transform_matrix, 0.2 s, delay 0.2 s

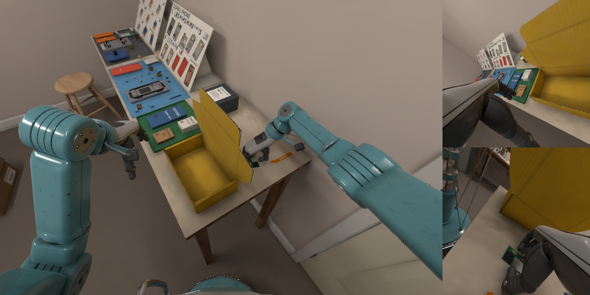R 533 -117 -7, -3 0 -100, -18 98 1, 23, tips 17 21 106, 17 73 107, 6 44 74. L 425 212 188, 0 0 -100, -100 0 0, 96, tips 15 12 123, 21 -106 124, 4 -106 125. Base. Head 0 52. Camera 132 0 587, 62 0 -78, 0 -100 0
right matrix: -0.983 -0.183 -0.034 0.533 -0.183 0.983 0.004 -0.117 0.033 0.010 -0.999 -0.007; gripper: 0.023; thumb: 0.017 0.021 0.106; index: 0.017 0.073 0.107; middle: 0.006 0.044 0.074
left matrix: 0.000 -1.000 0.001 0.425 -1.000 0.000 0.000 0.212 0.000 -0.001 -1.000 0.188; gripper: 0.096; thumb: 0.015 0.012 0.123; index: 0.021 -0.106 0.124; middle: 0.004 -0.106 0.125
base: 0.000 0.000 0.000
head: -0.001 0.900

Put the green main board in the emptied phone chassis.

right matrix: -0.983 -0.183 -0.035 0.533 -0.183 0.983 0.004 -0.117 0.034 0.010 -0.999 -0.008; gripper: 0.015; thumb: 0.017 0.024 0.106; index: 0.018 0.067 0.108
left matrix: 0.000 -1.000 0.000 0.426 -1.000 0.000 0.000 0.212 0.000 0.000 -1.000 0.187
head: 0.002 0.898
